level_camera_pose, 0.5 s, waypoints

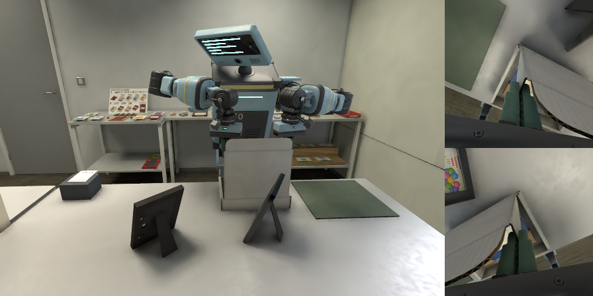R 13 310 832, 0 100 1, -97 0 22, 2. L 246 310 844, 0 100 1, -96 0 -29, 2. Base. Camera 536, 0 32 95, 100 0 0
R503577458500600501403500522002 L562577461500600501404500471002 B500500500

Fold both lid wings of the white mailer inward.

R502578458500600501400500505003 L564577461500600500400500498004
